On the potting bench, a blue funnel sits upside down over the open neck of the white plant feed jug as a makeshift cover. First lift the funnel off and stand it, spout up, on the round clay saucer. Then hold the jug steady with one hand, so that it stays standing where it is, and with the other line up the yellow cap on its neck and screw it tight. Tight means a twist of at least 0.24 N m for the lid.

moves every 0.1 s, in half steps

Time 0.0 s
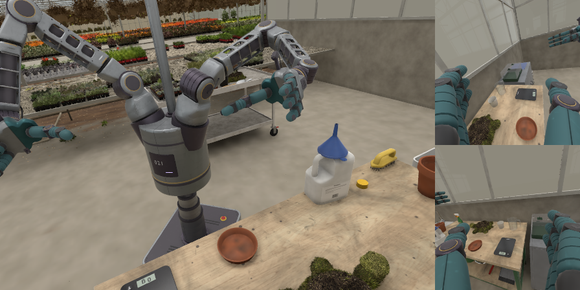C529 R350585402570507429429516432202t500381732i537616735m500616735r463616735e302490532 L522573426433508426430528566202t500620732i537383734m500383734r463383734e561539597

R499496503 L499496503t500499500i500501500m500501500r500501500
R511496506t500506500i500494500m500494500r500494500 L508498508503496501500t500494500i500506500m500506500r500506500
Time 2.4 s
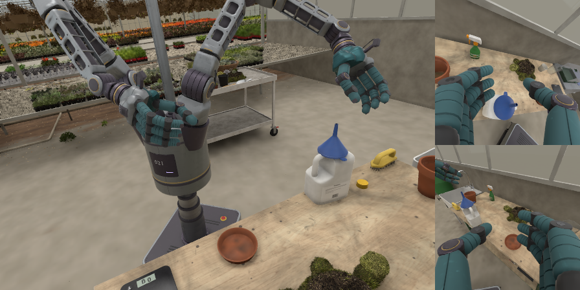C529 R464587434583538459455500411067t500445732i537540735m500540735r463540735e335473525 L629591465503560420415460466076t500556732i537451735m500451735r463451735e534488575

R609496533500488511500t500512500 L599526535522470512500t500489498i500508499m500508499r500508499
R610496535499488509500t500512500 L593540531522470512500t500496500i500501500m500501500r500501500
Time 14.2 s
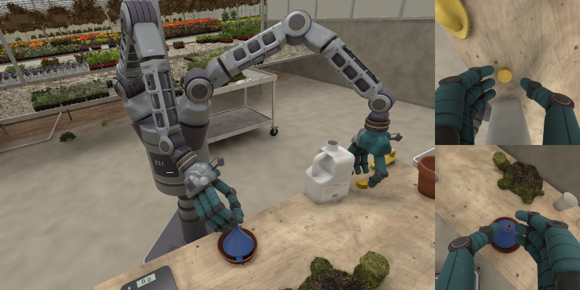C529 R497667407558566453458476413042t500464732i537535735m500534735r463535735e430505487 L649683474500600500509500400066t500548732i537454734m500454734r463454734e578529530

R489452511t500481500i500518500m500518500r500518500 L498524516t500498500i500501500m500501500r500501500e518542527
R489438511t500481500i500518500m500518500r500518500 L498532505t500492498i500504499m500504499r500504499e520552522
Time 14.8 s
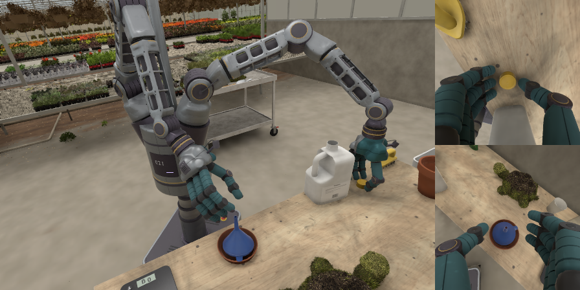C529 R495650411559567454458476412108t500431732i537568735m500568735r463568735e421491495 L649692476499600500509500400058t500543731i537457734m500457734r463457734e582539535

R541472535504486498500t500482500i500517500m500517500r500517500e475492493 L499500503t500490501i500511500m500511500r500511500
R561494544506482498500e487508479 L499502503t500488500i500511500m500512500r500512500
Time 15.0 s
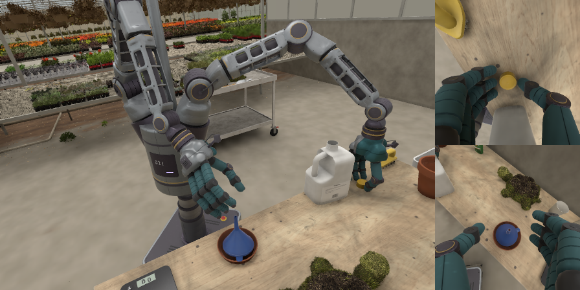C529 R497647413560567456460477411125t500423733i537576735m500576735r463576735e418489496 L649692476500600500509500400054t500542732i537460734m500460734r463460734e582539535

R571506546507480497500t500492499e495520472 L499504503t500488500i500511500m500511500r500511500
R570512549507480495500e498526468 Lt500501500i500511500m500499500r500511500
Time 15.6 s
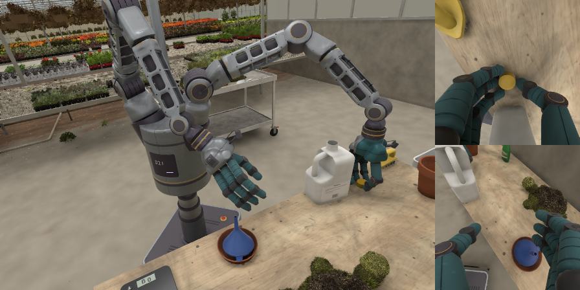C529 R521651428569567474479484403143t500413732i537584735m500584735r463584735e417495489 L649692476500600501509501400044t500536732i537480734m500464734r463480734e582539535

R569510547507480495500e497540456 L499504503t500479493i500501497m500510498r500501497
R569510547507480495500e496544454 Lt500482494i500504498m500511498r500504498
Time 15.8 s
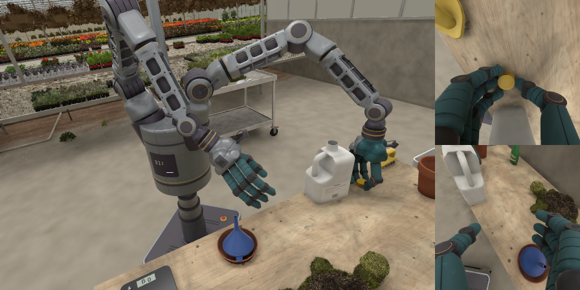C529 R528652433571567480486487402144t500412732i537584735m500584735r463584735e417499485 L649692476500600501509501400041t500532731i537477733m500463734r463478733e582539535

R569510547507480495500e495548452 Lt500484495
R569512547507480495500e496554450 Lt500486496
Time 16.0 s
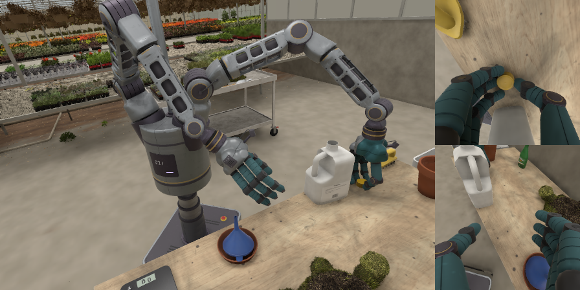C529 R536654437573567487492489401144t500412732i537584735m500584735r463584735e417503481 L649692476500600501509501400040t500530730i537480732m500461734r463481732e582539534

R569512547507480495500e498558449 Lt500487496
R570510545507480495500e504562453
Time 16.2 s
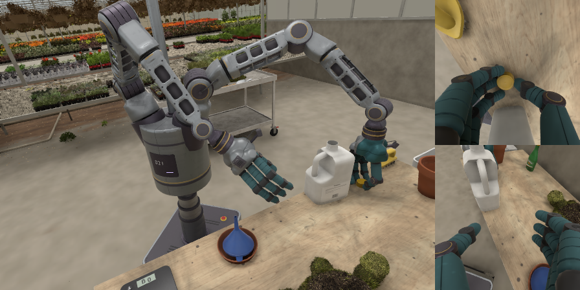C529 R541655441574566492497490400144t500412732i537584735m500584735r463584735e416508476 L649692476500600501509501400041t500530731i537480732m500461734r463481732e582539534

R571514546507480495500e516564461
R568518543507482495500
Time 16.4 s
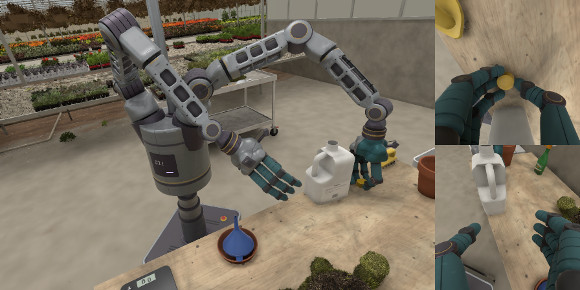C529 R551657446575566500506493400144t500412732i537584735m500584735r463584735e418513473 L649692476500600501509501400041t500530731i537480732m500461734r463481732e582539534

R564524541507482495500
R559530534507482495500
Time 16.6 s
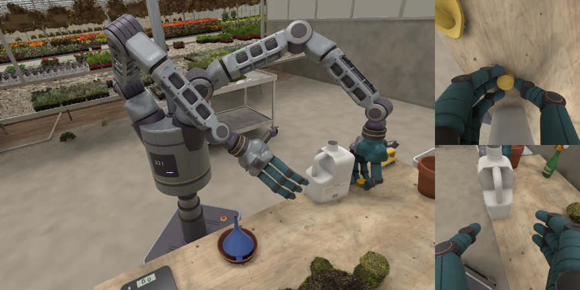C529 R557659450576565507512496401144t500412732i537584735m500584735r463584735e423518472 L649692476500600501509501400041t500530731i537480732m500461734r463481732e582539534

R553540528505484496500
R543542521505486496500
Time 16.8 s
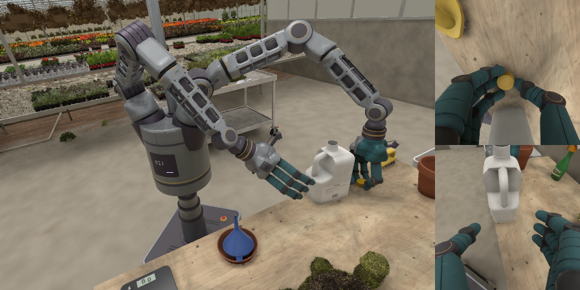C529 R562662453576564512518497402144t500412732i537584735m500584735r463584735e429523472 L649692476500600501509501400041t500530731i537480732m500461734r463481732e582539534

R533540512503490497500
R525532509503492497500
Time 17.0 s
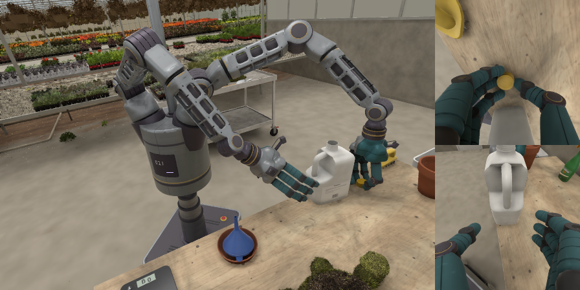C529 R567668455576563518524499403144t500412732i537584735m500584735r463584735e434528472 L649692476500600501509501400041t500530731i537480732m500461734r463481732e582539534

R518526506501494497500
R511520506501496497500
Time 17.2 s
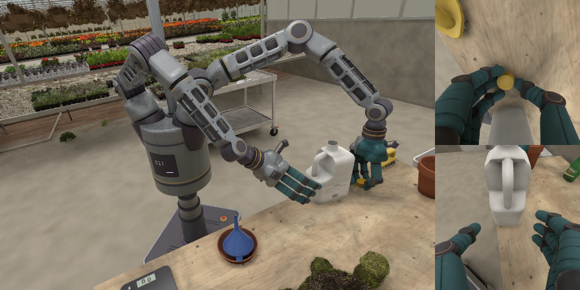C529 R569670455575562521526500403144t500412732i537584735m500584735r463584735e437532472 L649692476500600501509501400041t500530731i537480732m500461734r463481732e582539534

R509512505
R504506505499500498500
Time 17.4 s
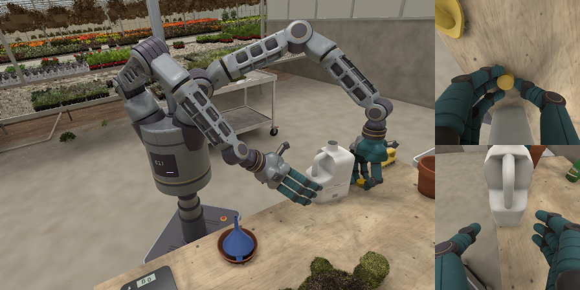C529 R570673456575562522528501404144t500412732i537584735m500584735r463584735e438535471 L649692476500600501509501400041t500530731i537480732m500461734r463481732e582539535

R502500504
hold
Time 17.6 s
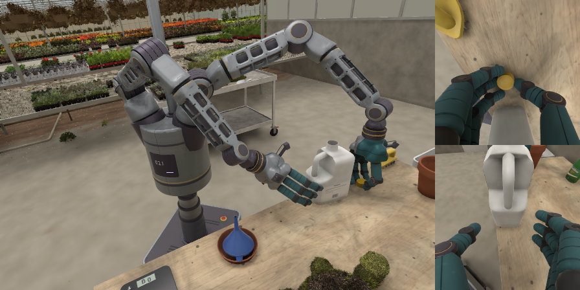C529 R570673456576562522528500404144t500412732i537584735m500584735r463584735e438535471 L649692476500600501509501400041t500530731i537480732m500461734r463481732e582539535

hold
hold
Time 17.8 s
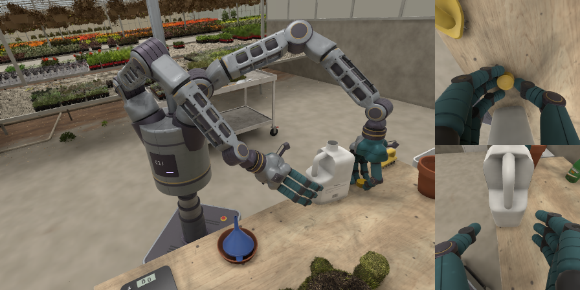C529 R570673456576561522528500404144t500412732i537584735m500584735r463584735e438535471 L649692476500600501509501400041t500530731i537480732m500461734r463481732e582539535

hold
R513504505 L499488507i500502499
